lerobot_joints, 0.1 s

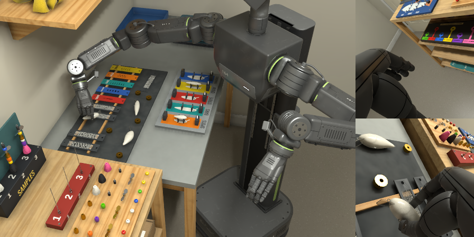R joints 74 52 -89 50 130 -71 -90, 568 -373 896, 1 3 -100, 25 97 3, 10, tips 13 22 104, 13 53 106, 6 37 54, -8 34 50, -18 34 45. L joints 120 104 -104 136 -109 78 -138, 381 389 1072, 0 0 -100, -99 -17 0, 81, tips 13 10 103, 18 -89 104, 3 -90 105, -11 -90 102, -24 -88 86. Torso joints 740. Base. Camera 961 834 1963, -42 -61 -67, -81 58 -2
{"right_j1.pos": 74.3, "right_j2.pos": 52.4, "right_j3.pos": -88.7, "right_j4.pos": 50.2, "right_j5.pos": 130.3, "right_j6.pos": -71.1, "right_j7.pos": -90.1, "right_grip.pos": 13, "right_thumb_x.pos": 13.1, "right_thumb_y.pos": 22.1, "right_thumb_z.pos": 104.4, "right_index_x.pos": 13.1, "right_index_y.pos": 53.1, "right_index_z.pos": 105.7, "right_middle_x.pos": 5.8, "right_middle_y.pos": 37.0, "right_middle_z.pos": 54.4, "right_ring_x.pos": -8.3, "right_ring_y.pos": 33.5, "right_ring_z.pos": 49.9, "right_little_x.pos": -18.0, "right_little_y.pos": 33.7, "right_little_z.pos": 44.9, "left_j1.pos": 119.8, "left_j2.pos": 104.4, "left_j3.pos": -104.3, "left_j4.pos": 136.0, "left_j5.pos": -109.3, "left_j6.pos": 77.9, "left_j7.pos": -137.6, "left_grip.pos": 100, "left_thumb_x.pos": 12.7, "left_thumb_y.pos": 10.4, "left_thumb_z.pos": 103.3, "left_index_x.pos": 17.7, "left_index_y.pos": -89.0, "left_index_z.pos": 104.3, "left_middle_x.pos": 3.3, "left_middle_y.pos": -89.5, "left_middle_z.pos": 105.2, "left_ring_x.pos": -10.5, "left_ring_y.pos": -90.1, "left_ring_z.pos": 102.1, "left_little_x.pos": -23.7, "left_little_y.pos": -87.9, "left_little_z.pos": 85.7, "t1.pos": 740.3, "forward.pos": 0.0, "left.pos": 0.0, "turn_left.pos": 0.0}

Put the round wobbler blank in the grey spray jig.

{"right_j1.pos": 75.1, "right_j2.pos": 52.7, "right_j3.pos": -88.9, "right_j4.pos": 50.7, "right_j5.pos": 130.3, "right_j6.pos": -71.7, "right_j7.pos": -89.5, "right_grip.pos": 0, "right_thumb_x.pos": 13.8, "right_thumb_y.pos": 34.6, "right_thumb_z.pos": 101.3, "right_index_x.pos": 14.8, "right_index_y.pos": 41.1, "right_index_z.pos": 102.1, "right_middle_x.pos": 5.8, "right_middle_y.pos": 38.0, "right_middle_z.pos": 52.7, "right_ring_x.pos": -8.3, "right_ring_y.pos": 34.0, "right_ring_z.pos": 48.4, "right_little_x.pos": -17.9, "right_little_y.pos": 34.4, "right_little_z.pos": 43.7, "left_j1.pos": 119.9, "left_j2.pos": 104.3, "left_j3.pos": -104.3, "left_j4.pos": 136.0, "left_j5.pos": -109.3, "left_j6.pos": 77.9, "left_j7.pos": -137.6, "left_grip.pos": 100, "left_thumb_x.pos": 12.7, "left_thumb_y.pos": 10.4, "left_thumb_z.pos": 103.3, "left_index_x.pos": 17.7, "left_index_y.pos": -89.0, "left_index_z.pos": 104.3, "left_middle_x.pos": 3.3, "left_middle_y.pos": -89.5, "left_middle_z.pos": 105.2, "left_ring_x.pos": -10.5, "left_ring_y.pos": -90.1, "left_ring_z.pos": 102.1, "left_little_x.pos": -23.7, "left_little_y.pos": -87.9, "left_little_z.pos": 85.7, "t1.pos": 740.2, "forward.pos": 0.1, "left.pos": 0.1, "turn_left.pos": 0.0}
